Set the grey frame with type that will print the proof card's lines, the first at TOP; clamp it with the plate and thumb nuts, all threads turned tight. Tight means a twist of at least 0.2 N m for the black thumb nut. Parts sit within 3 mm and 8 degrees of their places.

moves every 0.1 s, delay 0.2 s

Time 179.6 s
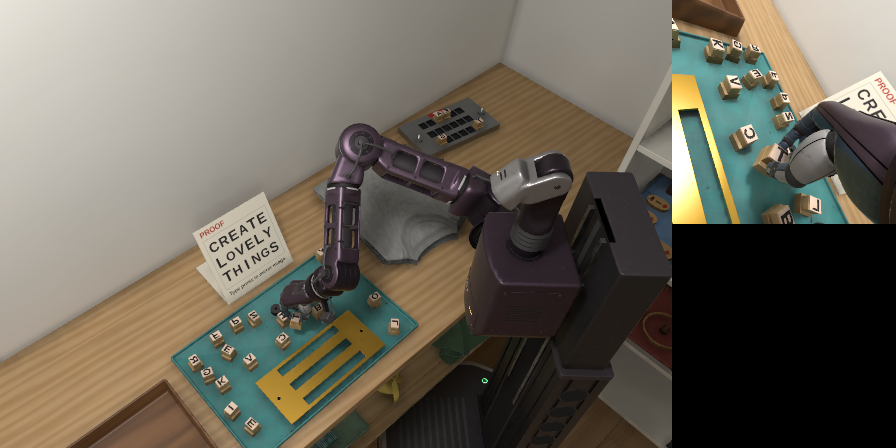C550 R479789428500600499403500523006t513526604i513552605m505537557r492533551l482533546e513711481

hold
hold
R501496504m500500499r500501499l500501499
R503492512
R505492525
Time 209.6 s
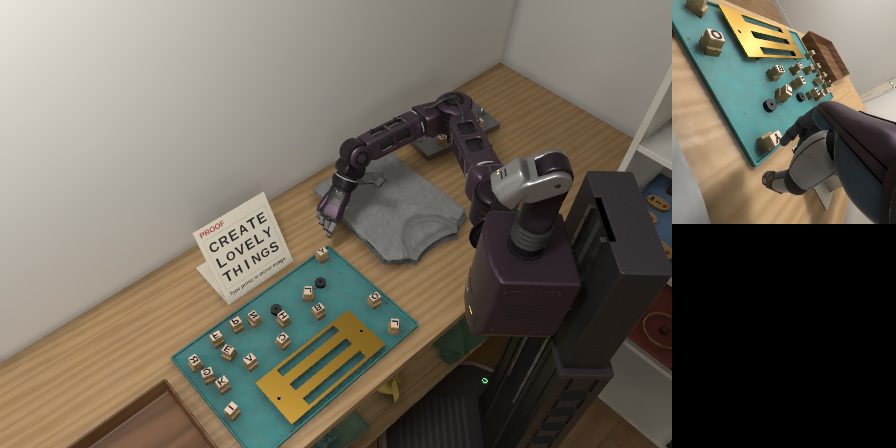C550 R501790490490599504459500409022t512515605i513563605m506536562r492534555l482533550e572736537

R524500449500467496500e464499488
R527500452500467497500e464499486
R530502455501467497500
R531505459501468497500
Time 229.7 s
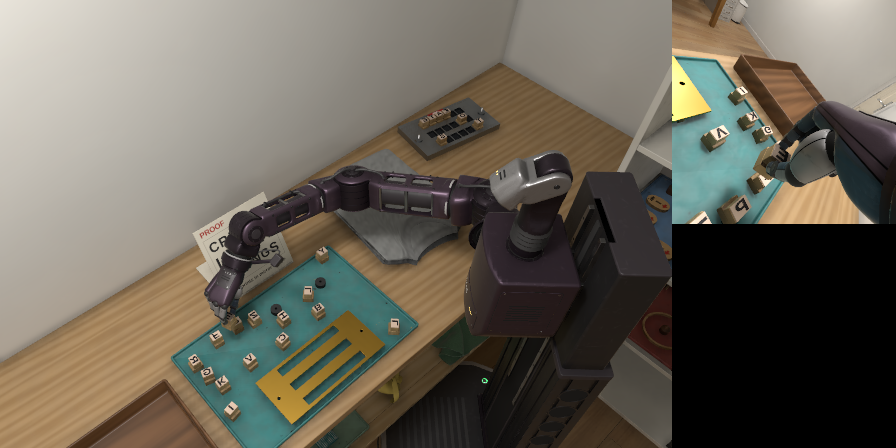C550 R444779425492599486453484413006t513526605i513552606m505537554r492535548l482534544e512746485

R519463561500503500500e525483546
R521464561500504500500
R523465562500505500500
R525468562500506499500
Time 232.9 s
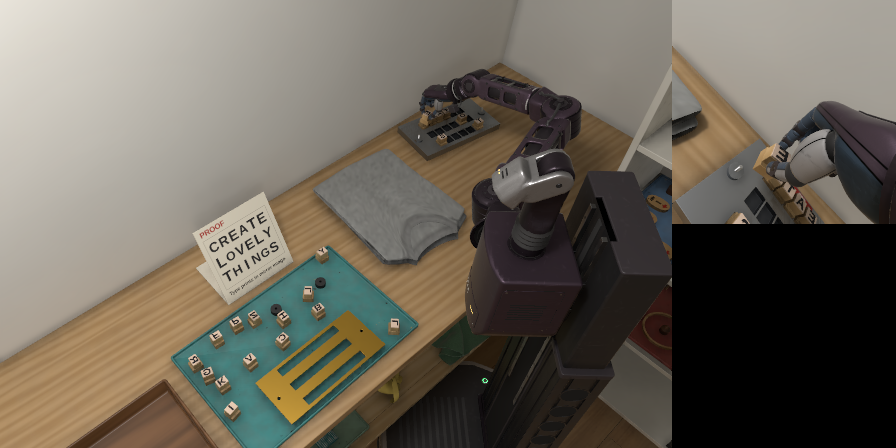C550 R570780594488599510427484567006t513526605i513552606m505537554r492535548l482534544e631726522

R530516518501515499500
R520510510501510500500
R510505505
R504502502
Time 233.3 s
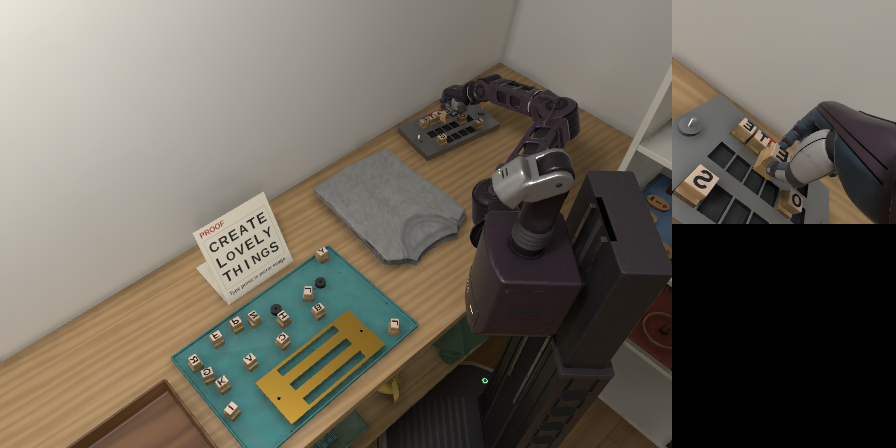C550 R585788604491599513446485583006t513526605i513552606m505537554r492535548l482534544e631728522

R500500500500501499500
hold
hold
hold
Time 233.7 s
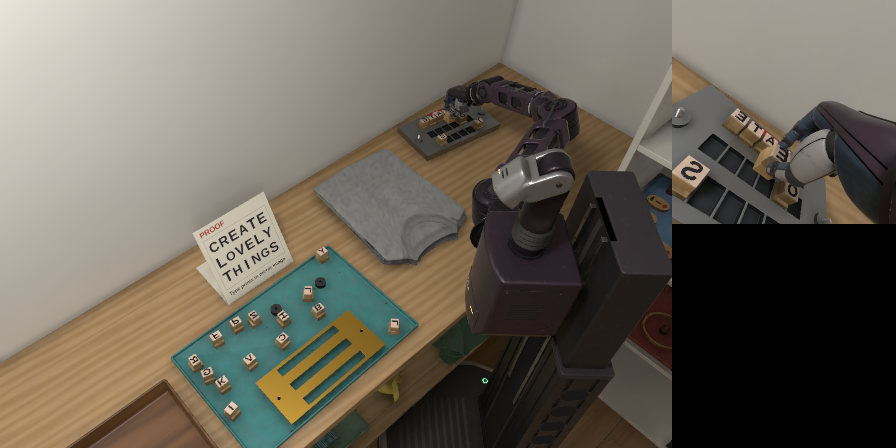C550 R588789605492599513449484584006t513526605i513552606m505537554r492535548l482534544e631728523

hold
hold
R498500498
R497500498
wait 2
R498499499
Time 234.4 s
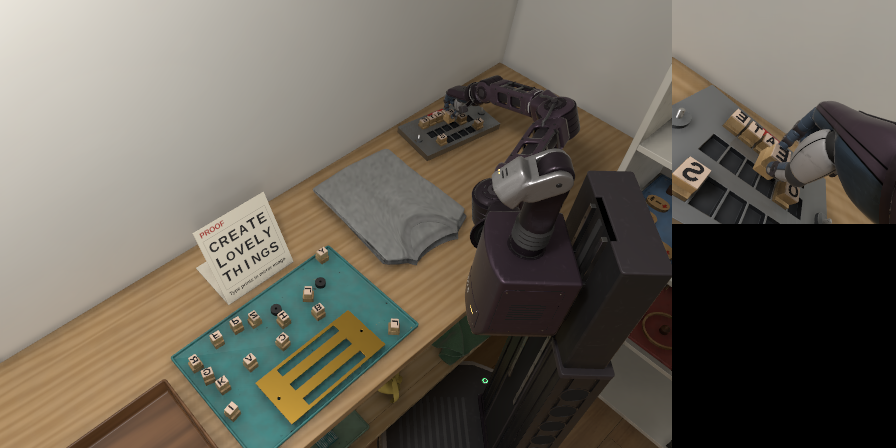C550 R587789605492599513449484584006t513526605i513552606m505537554r492535548l482534544e631727523

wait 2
R499502498
R499506498500501499500
R499512498
R498515498
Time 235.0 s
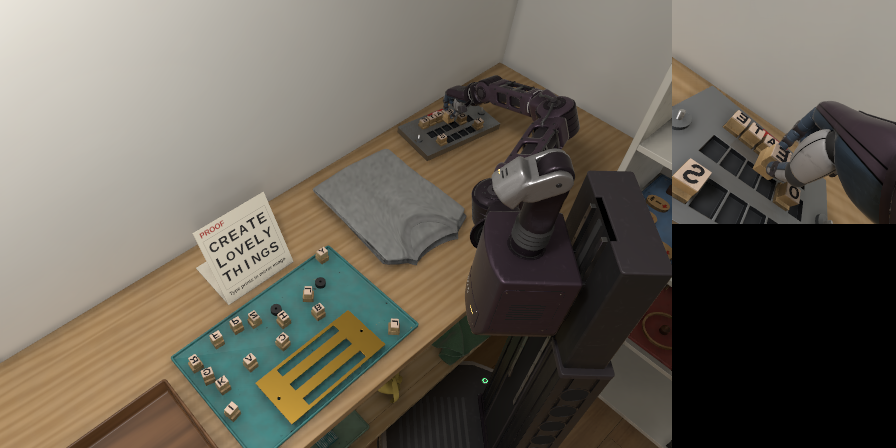C550 R587789605492599513449484584006t513526605i513552606m505537554r492535548l482534544e630727523

R498515498
R499513498
R499510499
R499507499
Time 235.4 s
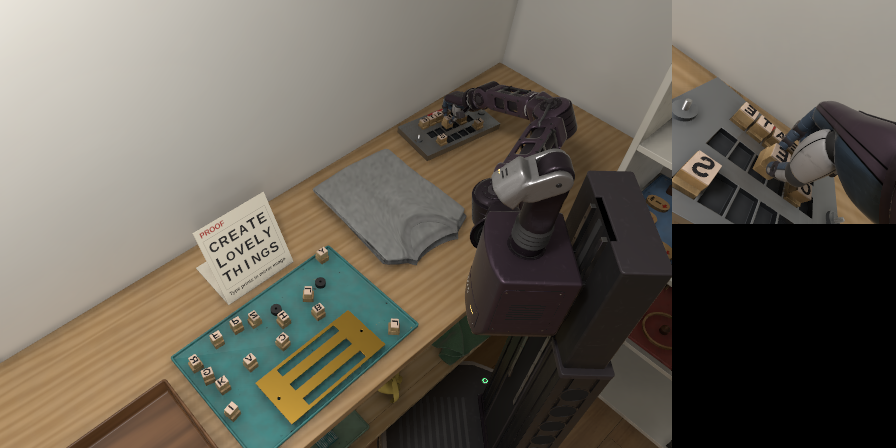C550 R587794605493599513449485585006t513526605i513552606m505537554r492535548l482534544e629729524

R499505499
hold
R499501499
hold
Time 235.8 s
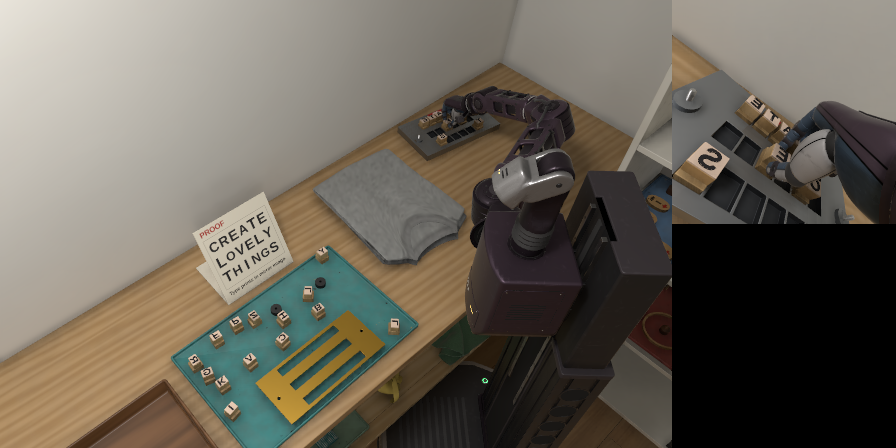C550 R587797605493599513449485585006t513526605i513552606m505537554r492535548l482534544e629731524

hold
Rt501506498i501493498
R499498498t500502499i500498499
R499494498t500499500i500501500
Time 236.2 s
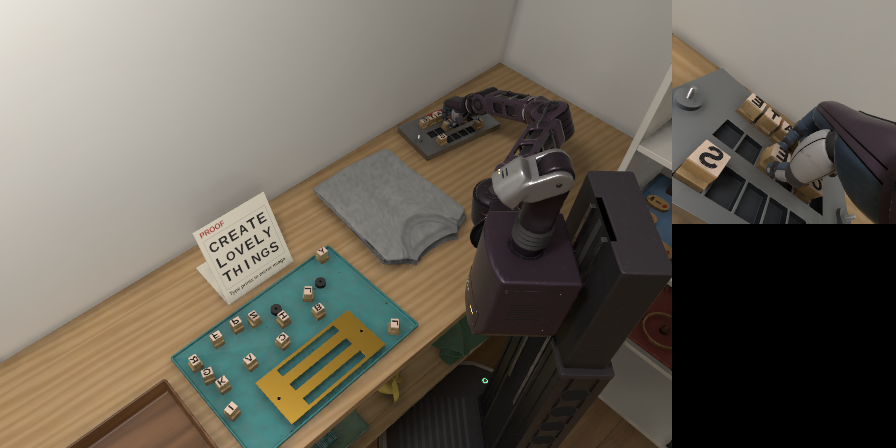C550 R587798605493599513449485585006t513526605i513552606m505537554r492535548l482534544e629731524

R499490499t500497500i500504500
R499484499t500495500i500505500
R498479498t500489500i500510500m500500502r500500502l500499503
R495479495500499500500t500492500i500508500m500498504r500500503
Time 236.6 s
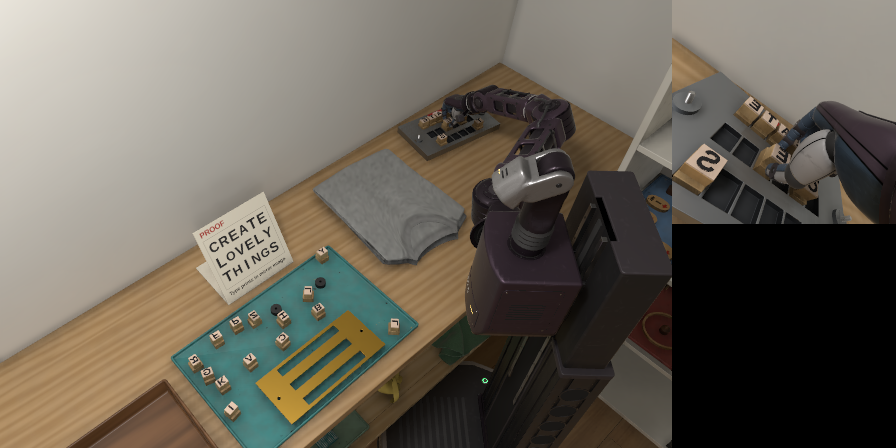C550 R587796605493599513449485585010t513524605i513555606m505537554r492535548l482534544e629730524

R490483491499498500500t500496500i500505500m500499506r500499503
R480491484498496501500m500500506r500500502
R471496476498493501500r500500502l501500501
R460500466498490501500r500500502
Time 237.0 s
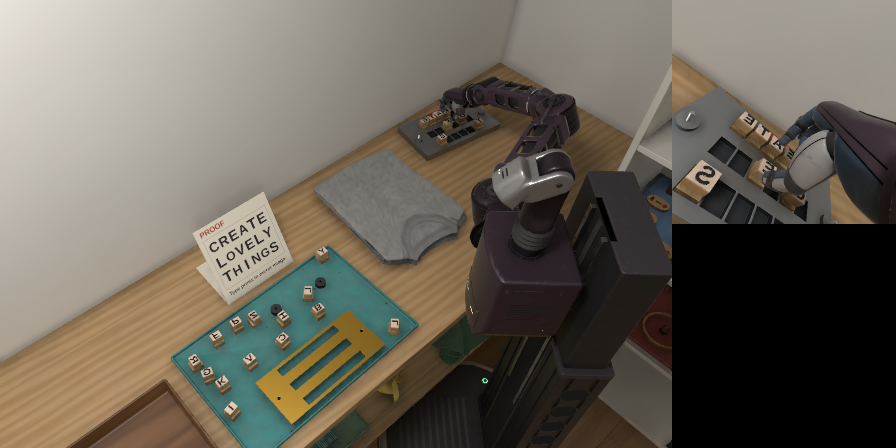C550 R585789603493599513448485584021t513516605i513563606m505536558r492535551l482533547e630726523

R453501457497488502500m500500501l500500501
R449501450496487502500r500500502l500500501
R450501448495487502500i500499500l500500501
R452501446495486501500l500500501
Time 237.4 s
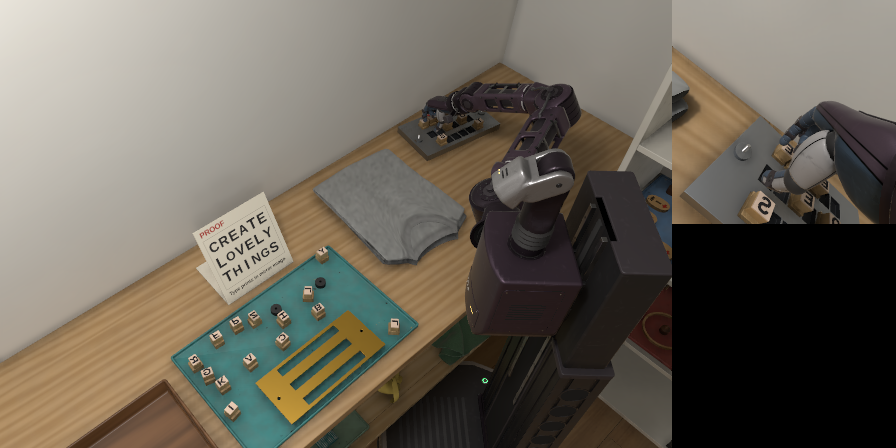C550 R572789592490599509439487578022t513516605i513563606m505537562r492535553l482533548e628719523

R453501444495486501500r500499501l500500501
R455501443496486501500l500500501
R457500442495486502500
R459500440495485501500
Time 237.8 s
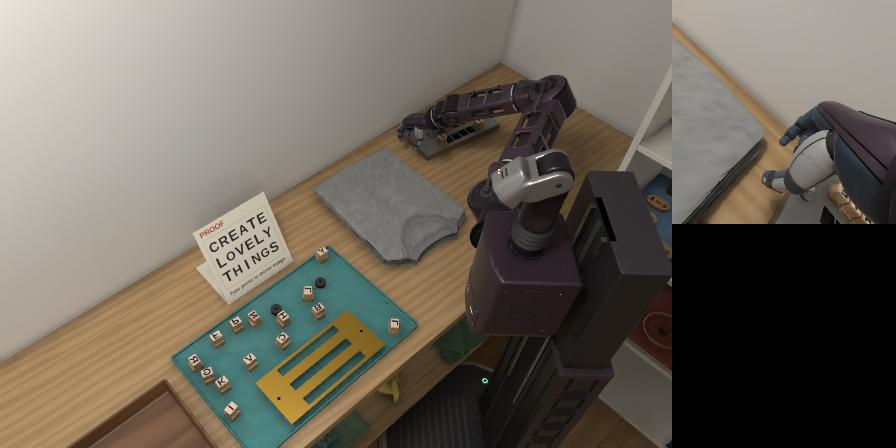C550 R551789569488599500425491565021t513516605i513563606m505537562r492534555l482533549e624714524

R460500439495485500500
R462501438495485500500e485514511
R464500438495485500500e483516512
R467500438495485500500
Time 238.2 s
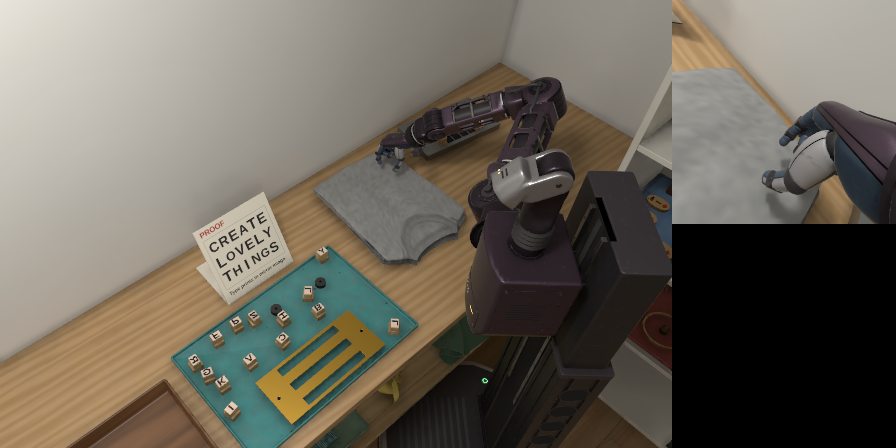C550 R535789547487599492414493550021t513516605i513563606m505537562r492534555l482533549e621717527

R467500437495485500500
R468500436495486499500
R467500436496487499500
R467500436496487499500
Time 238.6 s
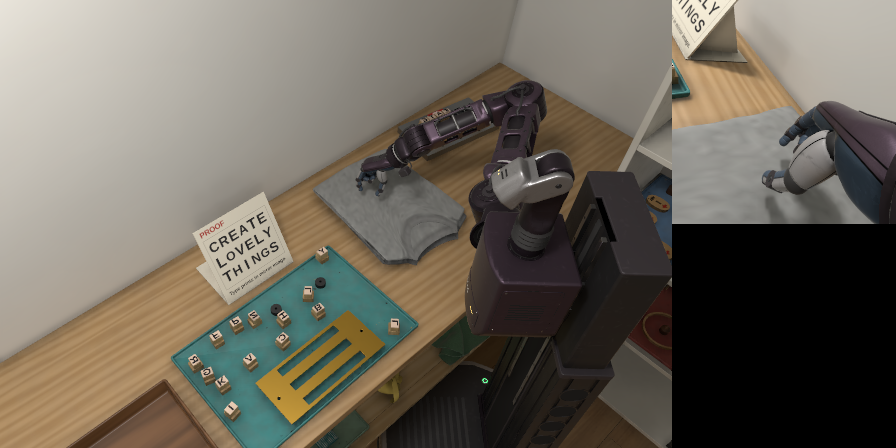C550 R522789523490598483405496532021t513516605i513563606m505537562r492534555l482533549e613724532

R467500437496488500500
R466500437497489499500
R466500438497491499500
R465500438498492499500
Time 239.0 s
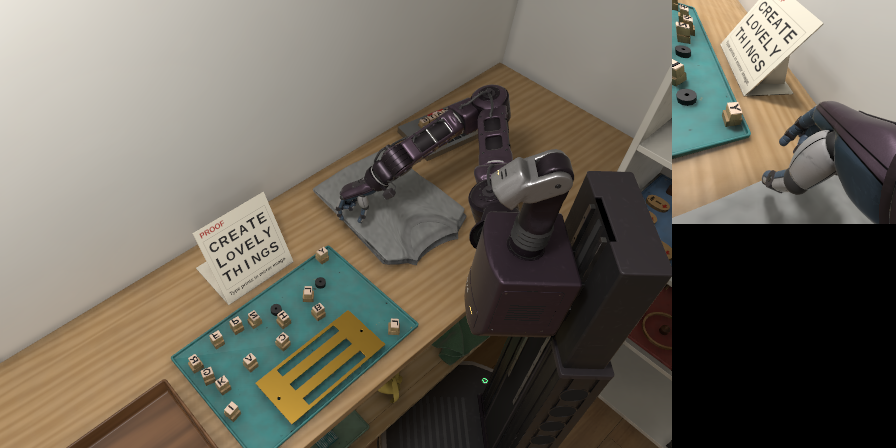C550 R509789498494597477401498516021t513516605i513563606m505537562r492534555l482533549e595731538

R465500438498494500500e430520488
R465501438499495500500
R467504439499496500500
R474509447
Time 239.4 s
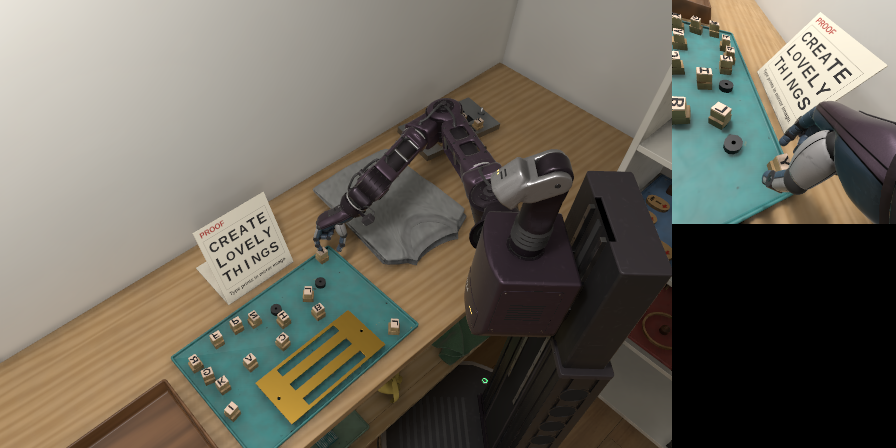C550 R496790475498596473400500506021t513516605i513563606m505537562r492534555l482533549e568740537

R480512458
R488512472
R493509483500499501500
R497504492
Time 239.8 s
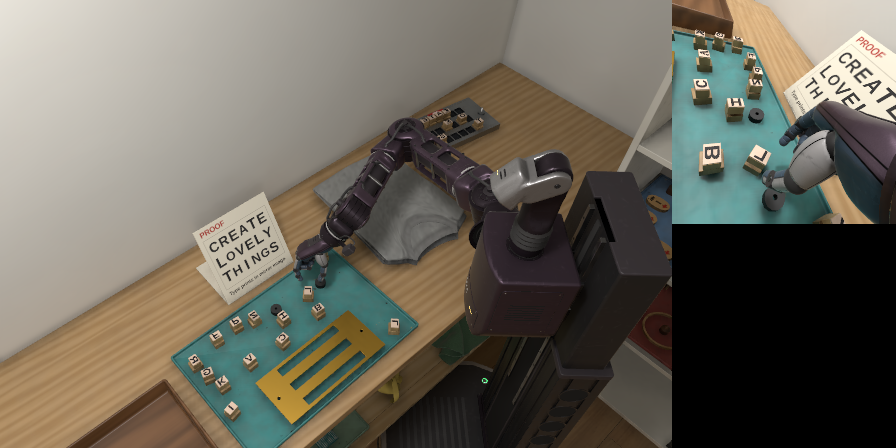C550 R486793457500596473400501504021t513516605i513563606m505537562r492534555l482533549e545747527

hold
R501500499
hold
hold
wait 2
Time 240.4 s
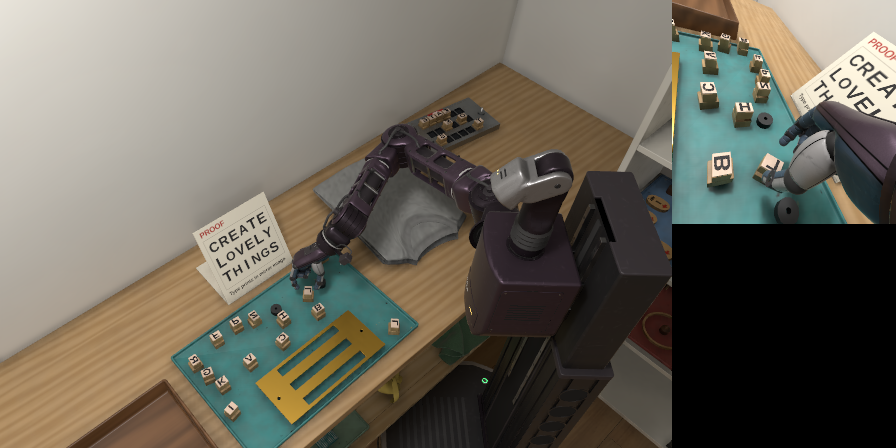C550 R484795453499596473400500503021t513516605i513563606m505537562r492534555l482533549e542749524

R502500500
hold
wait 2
R501506499t500506500i500494500
R501512499500501500500
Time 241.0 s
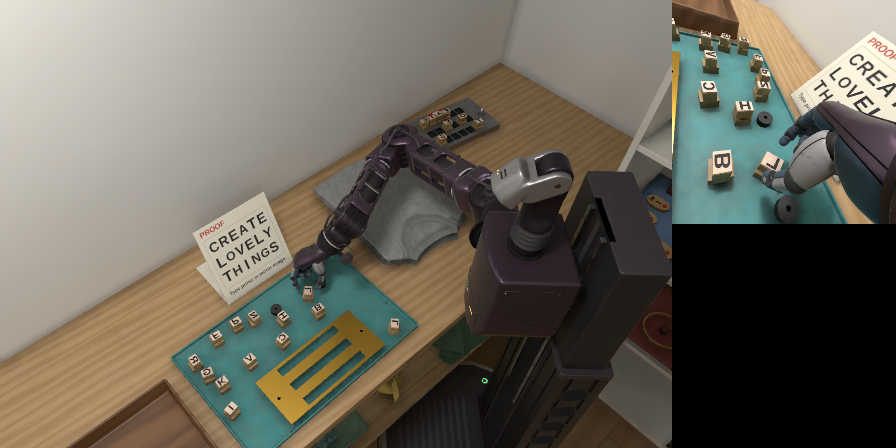C550 R485795453499596473400500503021t513516605i513563606m505537562r492534555l482533549e542749524

R500514499i500494500e499502499
R500510499t500505500i500493500e499501499
R500505499t500505500i500494500
R501502499i500493500
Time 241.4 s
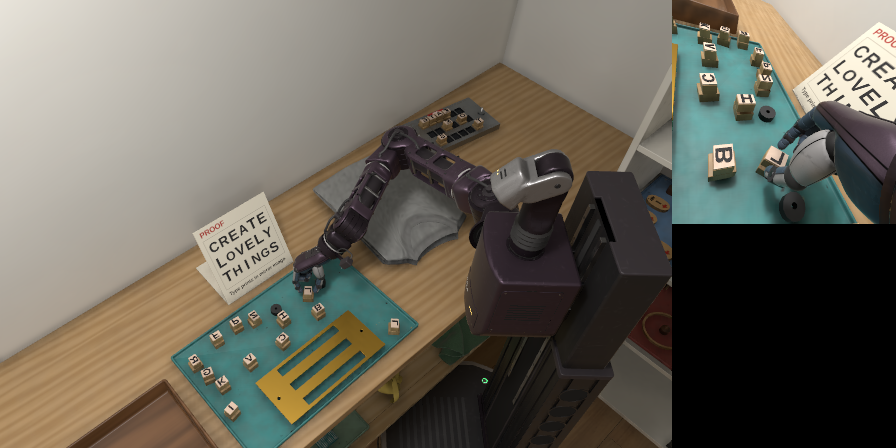C550 R485799453499596472400500504013t513521605i513557606m505537562r492534555l482533549e542750524

Rt500505500i501493500
Rt500504499i501494498
Rt500508497i501491496m500500498r500500498l501500498
Rm500500497
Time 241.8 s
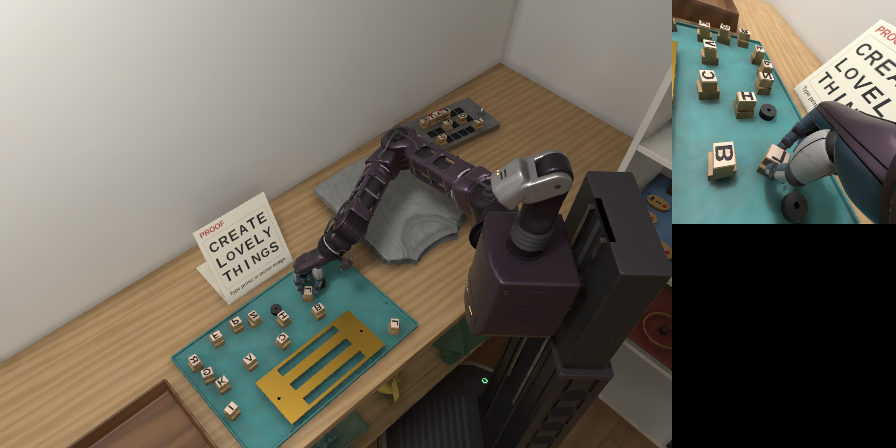C550 R485800453499596472400500504007t513524605i513552607m505537562r492534555l482533549e542751524

R500496499t501512497i502490497r500500497
R500490499t501511498m500500497l500500498
R500482499r500500498
R501477499
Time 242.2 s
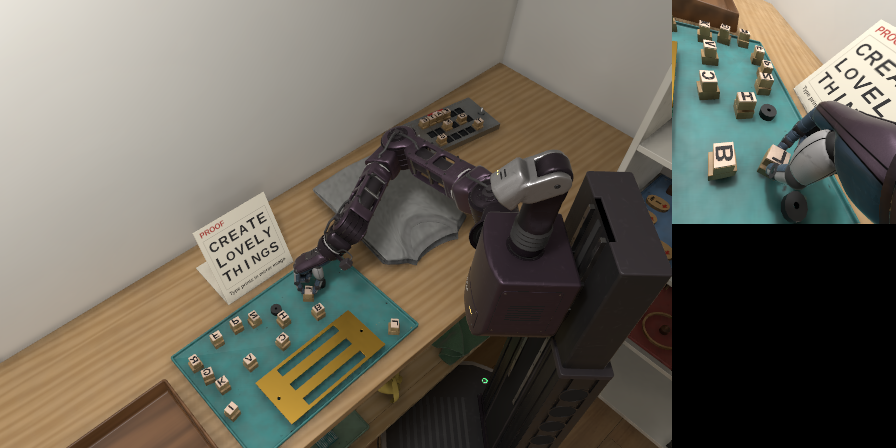C550 R484799453499596472400500504006t512525604i513551606m505537559r492534553l482533548e542750524

R501475499m500500497r500500498l500500498
R501475500
R503480504
R506486510t502510497m500501498r500501498l500501499
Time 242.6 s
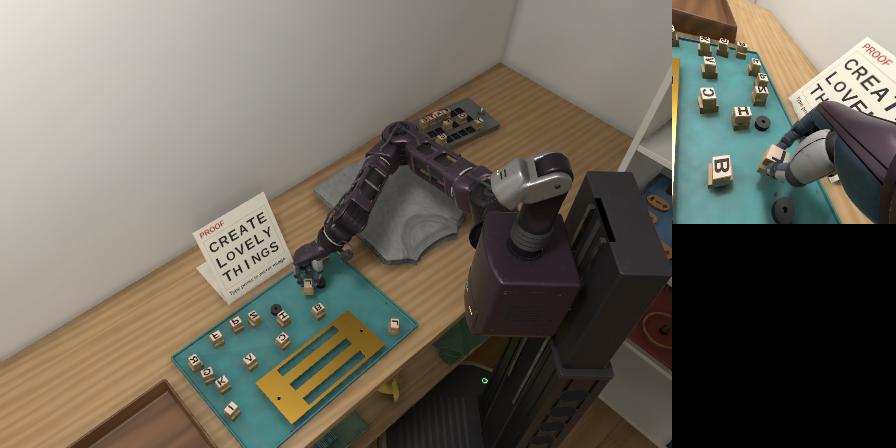C550 R485791453499596472400500504006t512525605i514551606m505537556r492534551l482533545e541747524

R512492521
R518497533500501499500
R527499547500502499500
R533499556500503500500r499501499
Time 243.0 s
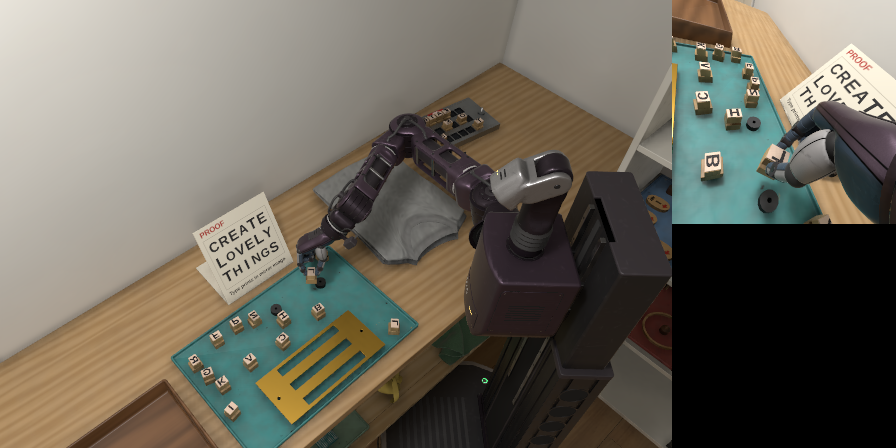C550 R488786459499596473400500504007t513525605i514551606m505538554r492534549l482534544e546744527

R537499561500505500500
R538500561500506500500
R538500562500508500500
R536500562500509500500e574478499
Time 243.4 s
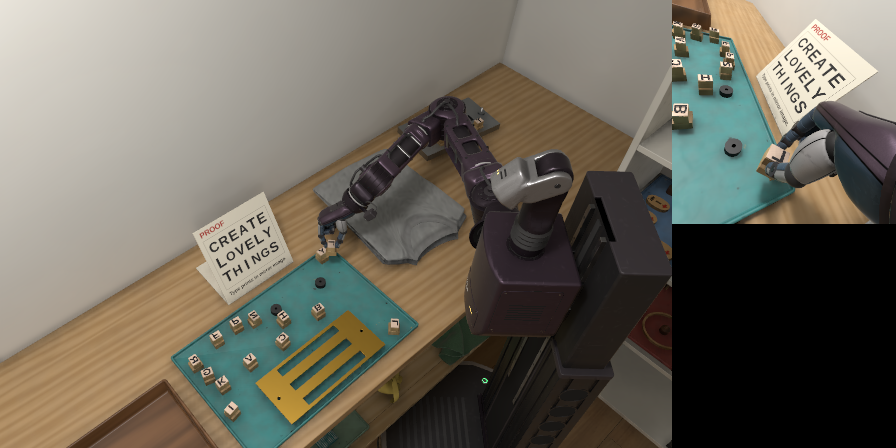C550 R500786481497596472400500509007t513525605i514551606m505538554r491535548l482534544e570738537

R535500563500511499500e569480493
R533500564500512499500
R532500564500513499500
R532500565500514500500
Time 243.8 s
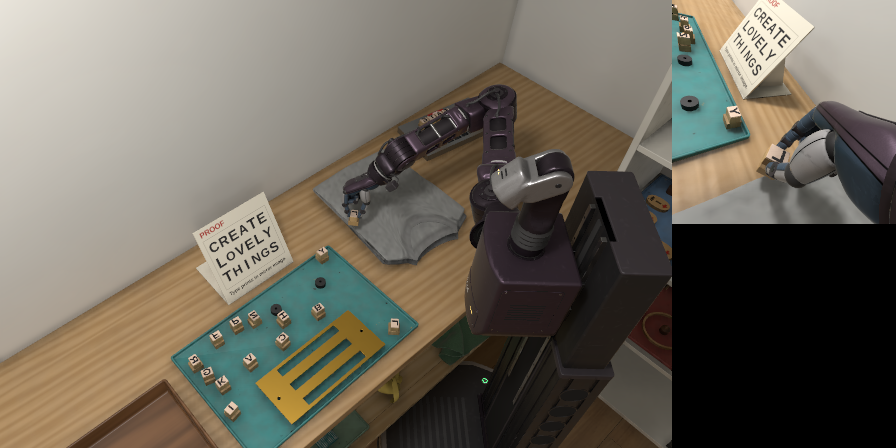C550 R515786505494596473402500521007t513525605i514551606m505538554r491535548l482534544e598730537

R532500565500515500500e536485484
R532500566501515500500e528492486
R533500565501515499500e523496488
R534499563501515499500e521500489
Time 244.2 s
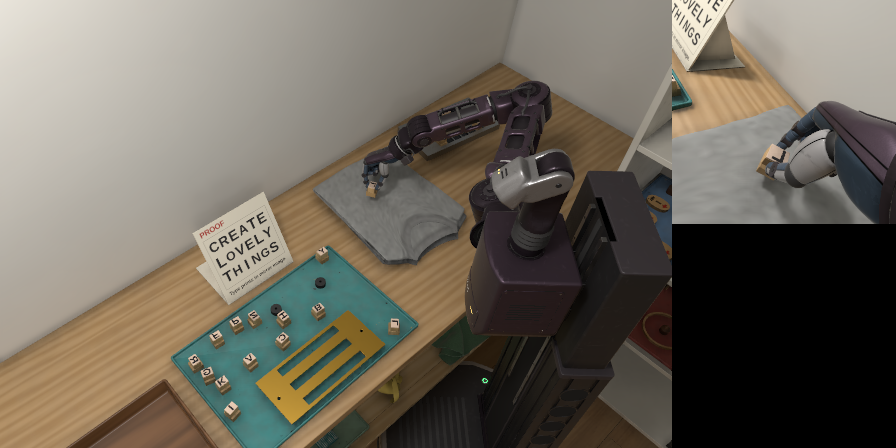C550 R527786531489596474408500539007t513525605i514551606m505538554r491535548l482534544e616723531

R536500561500515499500
R537500561500515500500
R540500560501515500500
R542500559501515500500
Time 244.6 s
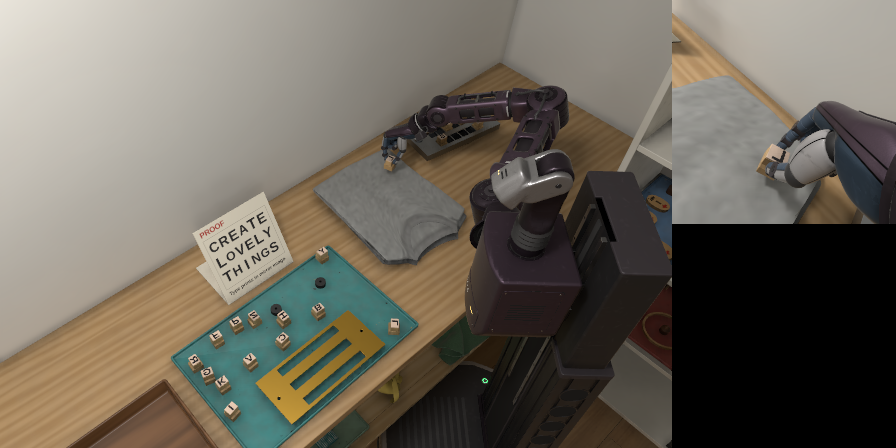C550 R539786552485596476416501555007t513525605i514551606m505538554r491535548l482534544e624723526

R544500556501515499500
R545500555501514499500
R548502554501514499500
R547503551500514500500
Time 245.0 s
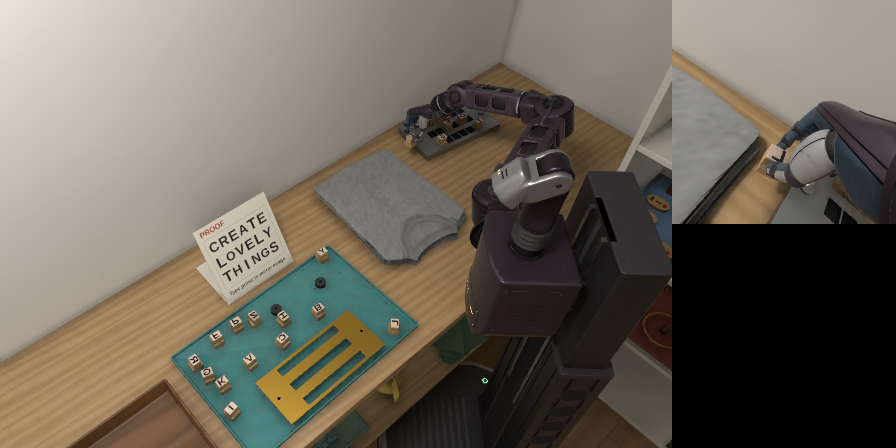C550 R558786578480596480431500572007t513525605i514551606m505538554r491535548l482534544e629727524

R543505543500512499500
R535505533501510499500
R523504521501507499500
R514503512
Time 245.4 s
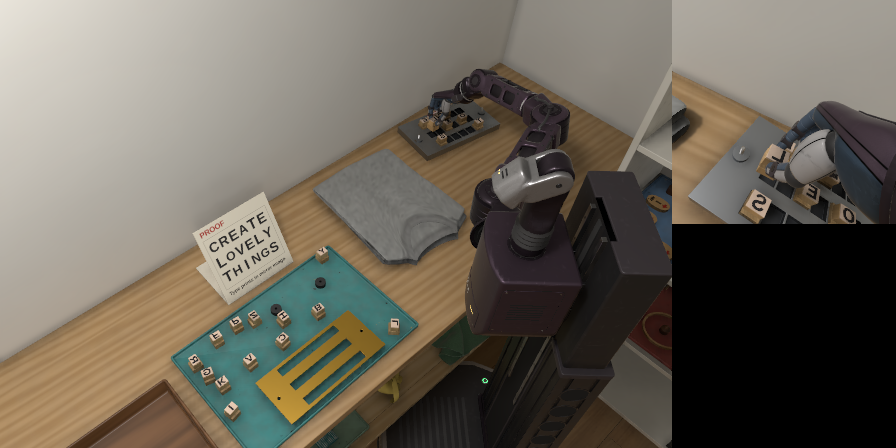C550 R576788597477596483444501583007t513525605i514551606m505538554r491535548l482534544e628734525

R506501505501502499500t502510497i500490497
hold
hold
hold
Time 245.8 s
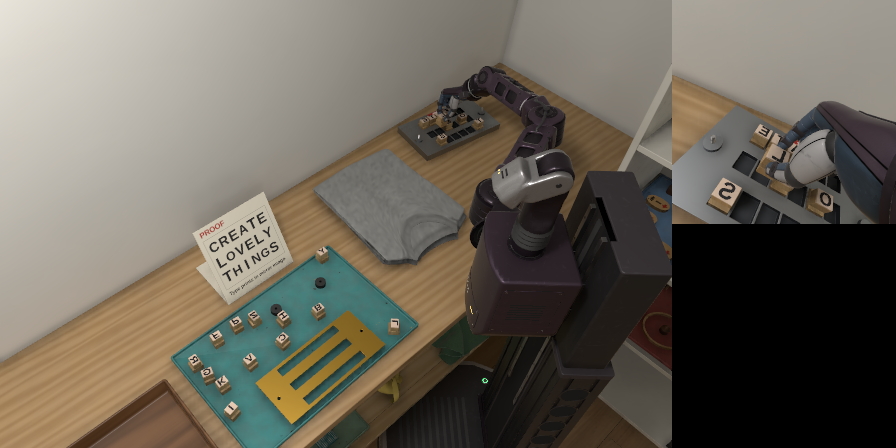C550 R582789602476596485448500585007t513525605i514551606m505538554r491535548l482534544e626737526

hold
R498500499
R497499499
R497499499
hold
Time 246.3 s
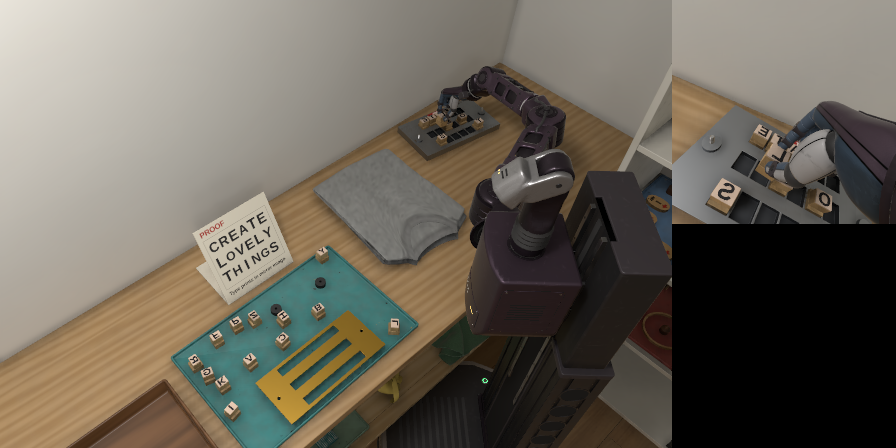C550 R582789602477596486448500586006t514526604i513551606m505538554r491535548l482534544e626736526

hold
R499503498502499500500
R500507497504497501500
R500512498505497501500t500509498i502489497
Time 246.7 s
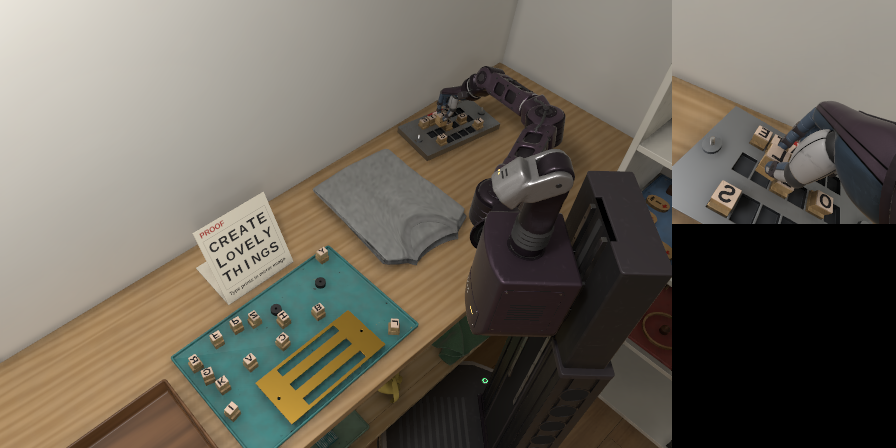C550 R581789602477596486448500586006t514526604i513551606m505538554r491535548l482534544e626736526

R500515498
R499515499
R499513499
R499510499
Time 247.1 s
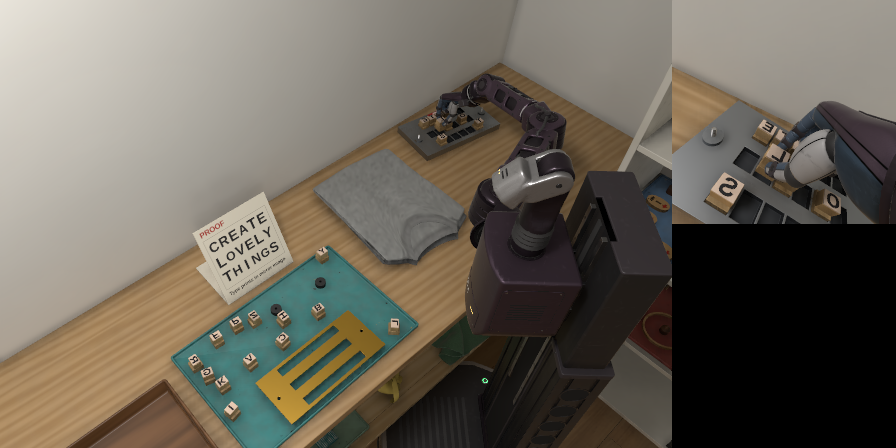C550 R581794602476597490446495584007t514525605i513551606m505538554r491535548l482534544e627740525

R499507498
R499505498
R499503498
hold
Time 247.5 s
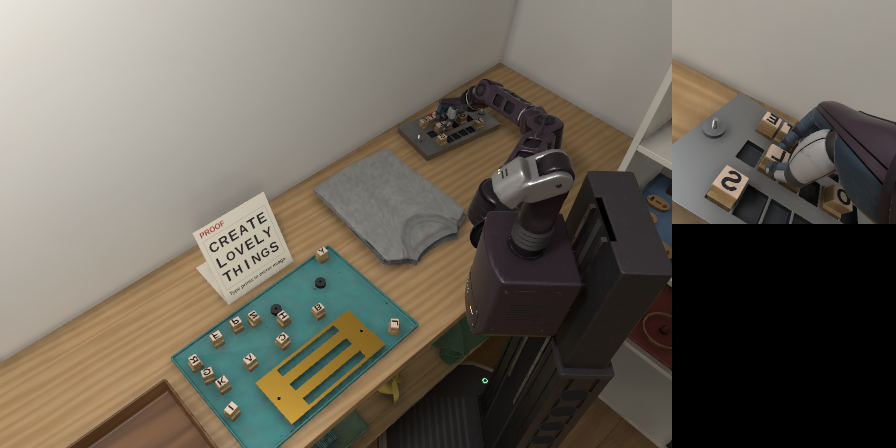C550 R581798602476597490446495584007t514525605i513551606m505538554r491535548l482534544e626742526

R499500499
hold
hold
Rt500507498i501492497
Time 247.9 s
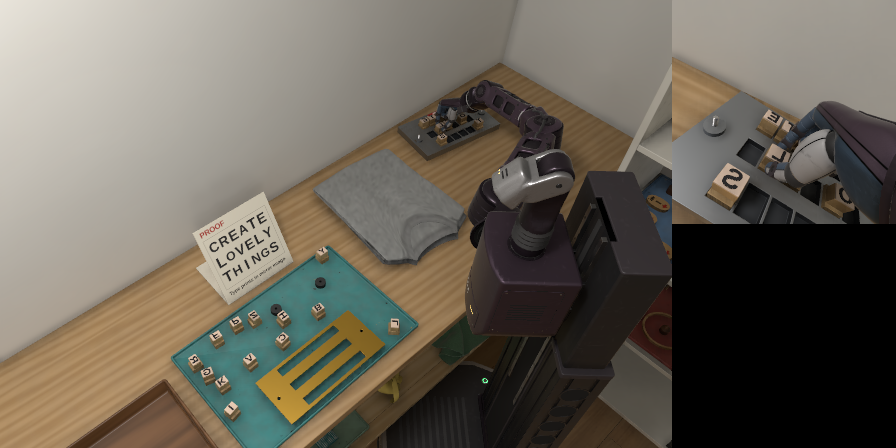C550 R581798602476597490446495584007t514525605i513551606m505538554r491535548l482534544e626743525

R499498499t500503499i500497499
R499495499t500499500i500501500
R499490499t500497500i500503500
R499484498t500495500i500505500
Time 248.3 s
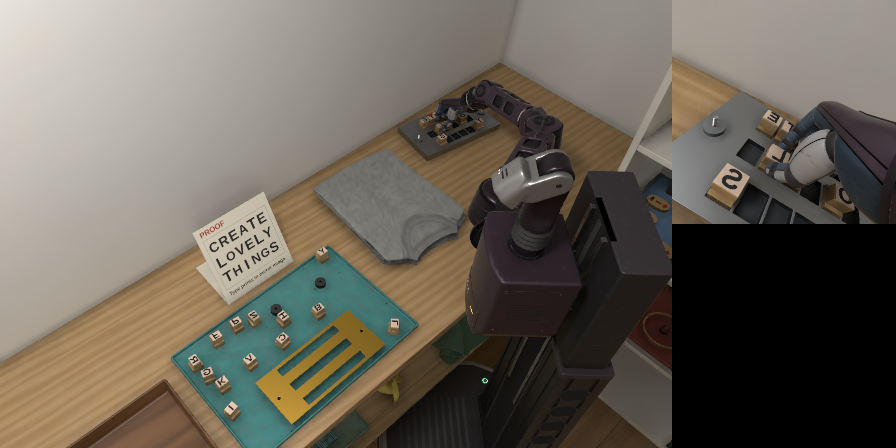C550 R581798602476597490446495584007t513525605i513551606m505538554r491535548l482534544e626743526

R499479498t500488500i500514499m500500502r500499503l500500502
R495479496t500493500i500510500m500498504l500500503
R489483492t499496500m500500505l500499502
R478491484500499501500t499501500i499500500m500500505r500500502l500500501
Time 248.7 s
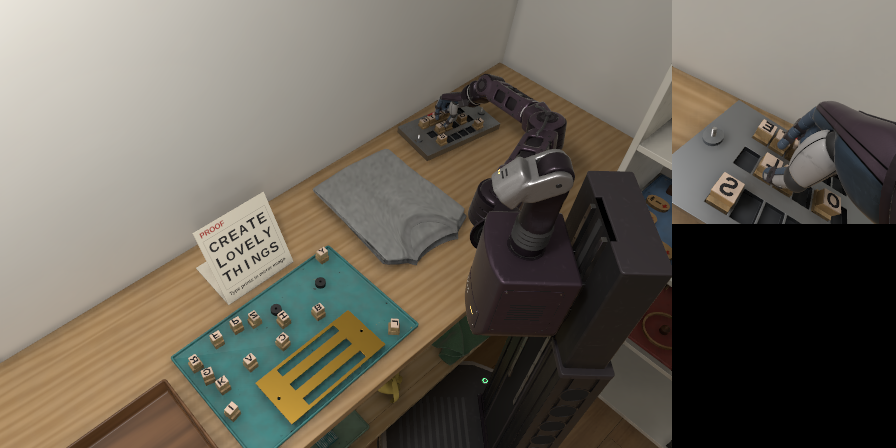C550 R581792601476597490446495584020t513517605i513561606m505538555r491535549l482534545e627740525

R468497476499499501500m500500505l500500501
R457500465499499501500r500500502
R450501456498499501500l500500501
R446501450498499502500r500500502l501500501
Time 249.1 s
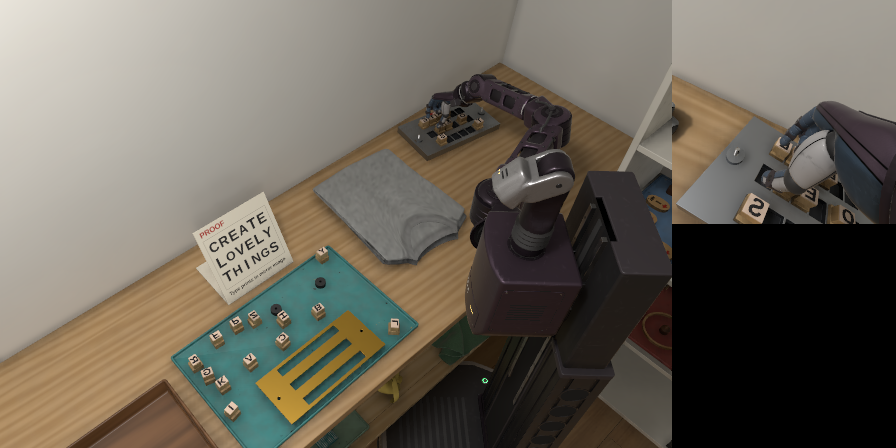C550 R572789595476596489445496583022t513516605i512563606m505537561r491534552l481534547e629735524

R446501448498499502500l501500501
R447501447498498503500r500500502l500500501
R448502445497498503500l500500501
R450501444496498503500
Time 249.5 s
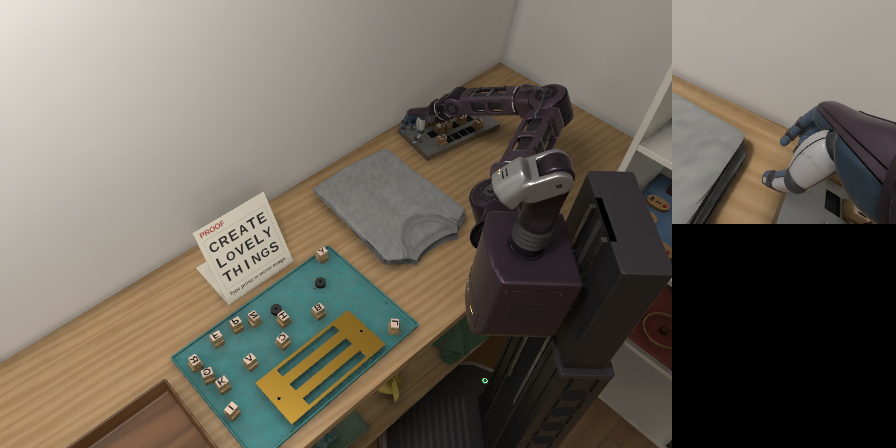C550 R552789577474596487444496583021t512516605i512563606m505536562r491534554l482534548e625721525

R450500444497498503500
R453499443498498502500
R454500441498498502500
R457499439497498502500
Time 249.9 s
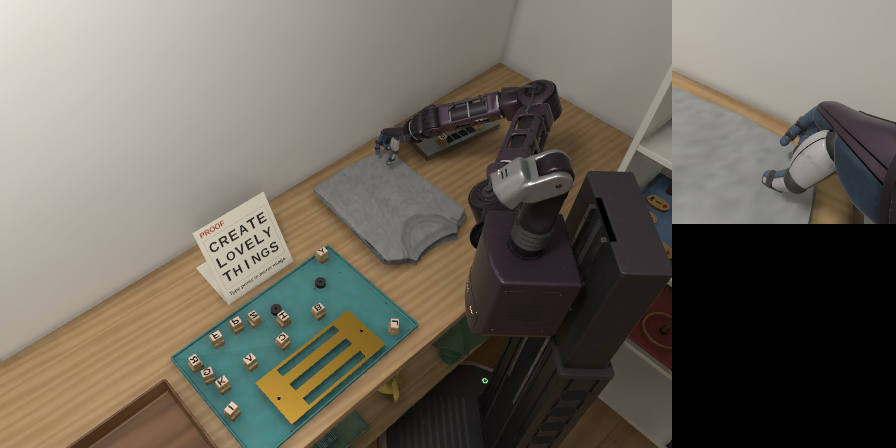C550 R532790556471594483441497581021t512516605i512563606m505536562r491534555l482534549e619720529

R460500438497498503500
R462500436497498503500
R464500434497498503500
R467500433497498502500
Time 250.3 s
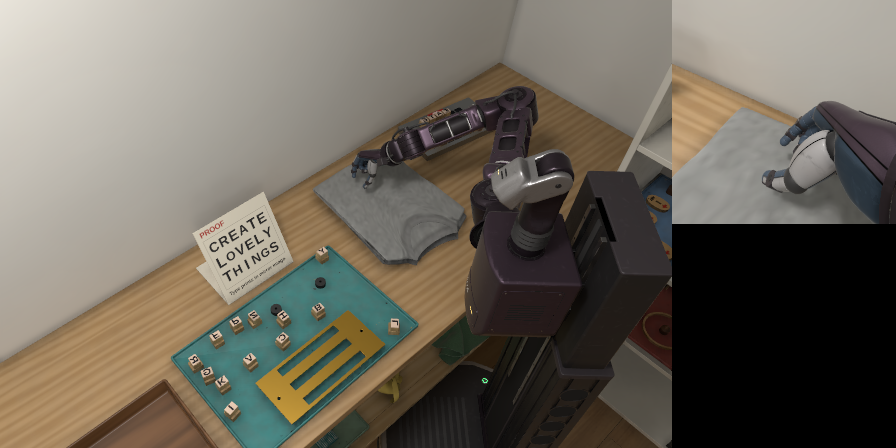C550 R516790533469593479439498580021t512516605i512563606m505536562r491534555l482534549e610729534

R468500432497498502500
R470501432497497502500
R472503432497497503500
R477507441497498503500e437513491
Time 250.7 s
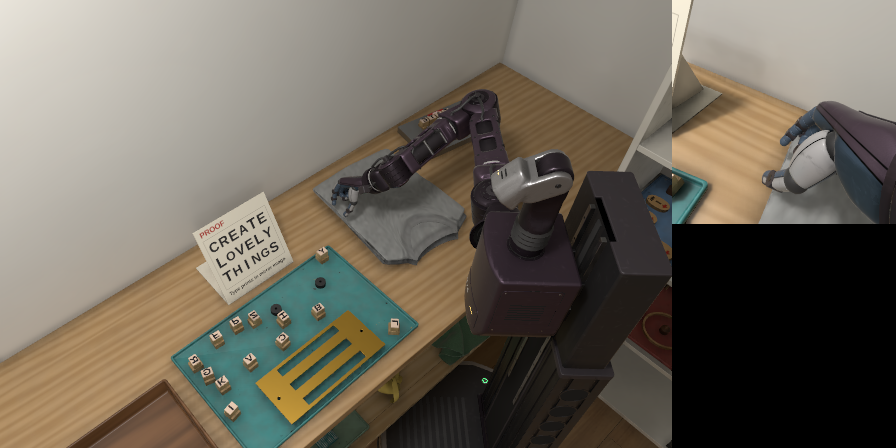C550 R503789507466591475438499578021t512516605i512563606m505536562r491534555l482534549e589734538

R483512452498498502500
R489513469499499501500
R495512481499499500500
R498506491
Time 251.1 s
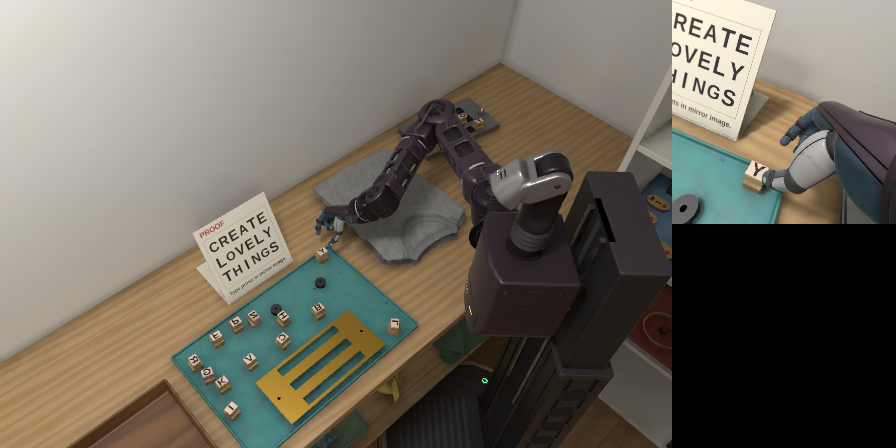C550 R494793486465589471435499576021t512516605i512563606m505536562r491534555l482534549e565740536

hold
R500500499
hold
hold
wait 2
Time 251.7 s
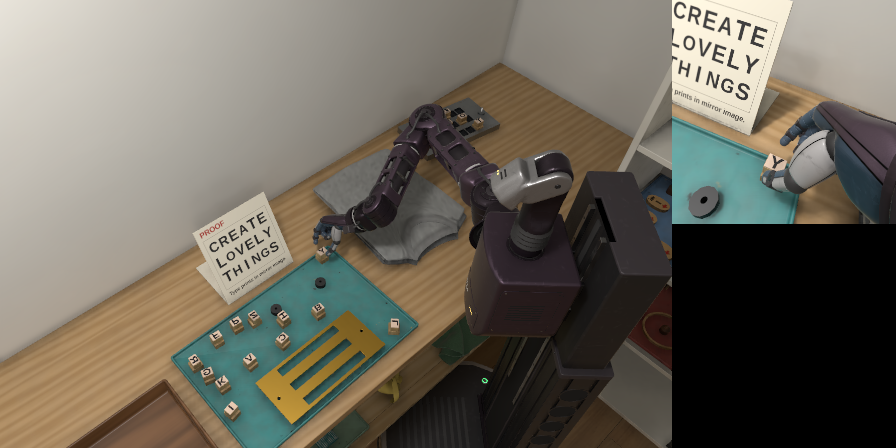C550 R493795483465589470435500576021t512516605i512563606m505536562r491534555l482534549e559742534

R501500499
R501500500
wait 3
R500506499t500506500i500493500l501499501
R500512499
R500513499t500506500i500493500
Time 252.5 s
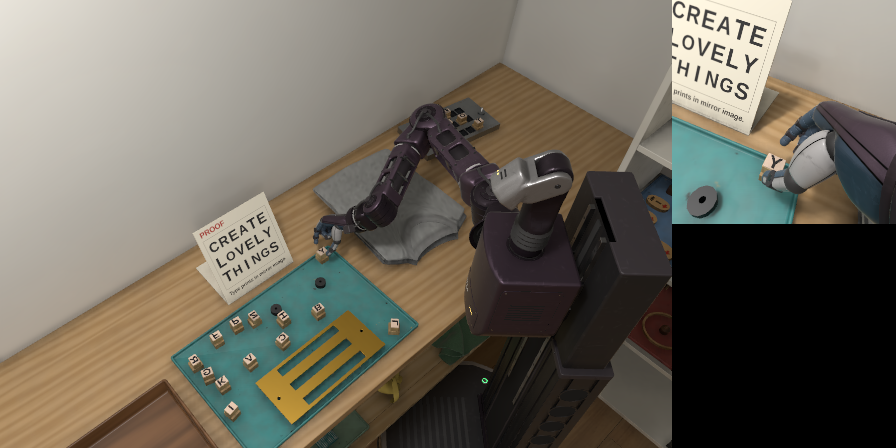C550 R493795483465589470435500576021t512516605i512563606m505536562r491534555l482534549e559742534

R500510499500500501500t500506500i501493500
R500506499t500505500i501493500
Rt500506500i501493500
Rt500502499i500497499
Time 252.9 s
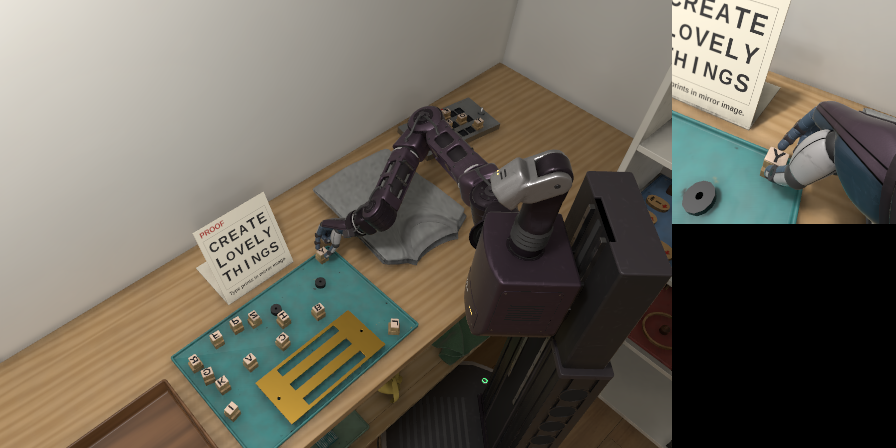C550 R493800483464588470435500576011t513523605i512555606m505536562r491534555l482533550e559744533

Rt500506498i501493498m500500499r500500499l500500499
Rt500509497i501490497m500500497r500500497l500500498
R501499499i501491497
R501495499m500500497l501500498
